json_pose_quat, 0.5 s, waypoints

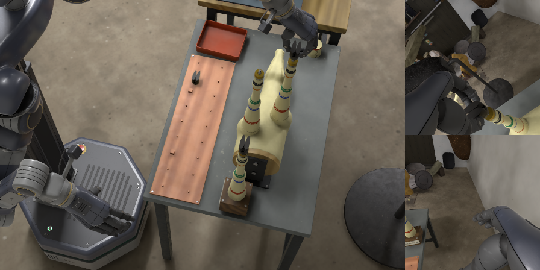R 351 -337 442, 25 43 -87, 87 -50 0, 96, tips 15 -12 123, 21 106 124, 4 106 125, -13 107 122, -28 104 102. L 709 186 518, 0 0 -100, -100 4 0, 20, tips 15 -25 124, 24 -61 126, 6 -60 125, -10 -43 56, -22 -41 51. Base. Camera 685 -826 1847, -11 46 -88, 97 25 1
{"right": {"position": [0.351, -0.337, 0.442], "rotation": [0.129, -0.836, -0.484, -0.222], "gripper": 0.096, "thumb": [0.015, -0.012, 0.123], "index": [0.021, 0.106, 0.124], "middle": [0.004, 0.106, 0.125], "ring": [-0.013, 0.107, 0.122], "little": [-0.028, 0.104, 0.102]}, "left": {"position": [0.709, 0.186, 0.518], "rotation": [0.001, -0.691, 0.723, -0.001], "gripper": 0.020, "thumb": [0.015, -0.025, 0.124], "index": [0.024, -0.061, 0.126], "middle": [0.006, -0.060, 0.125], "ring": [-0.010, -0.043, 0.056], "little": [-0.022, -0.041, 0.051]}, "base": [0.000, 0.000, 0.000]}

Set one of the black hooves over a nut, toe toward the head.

{"right": {"rotation": [0.127, -0.834, -0.488, -0.222]}, "left": {"position": [0.709, 0.185, 0.507], "rotation": [0.000, -0.700, 0.714, -0.004], "gripper": 0.005, "thumb": [0.017, -0.041, 0.120], "index": [0.023, -0.053, 0.123], "middle": [0.006, -0.054, 0.123], "ring": [-0.011, -0.042, 0.056], "little": [-0.021, -0.041, 0.052]}}
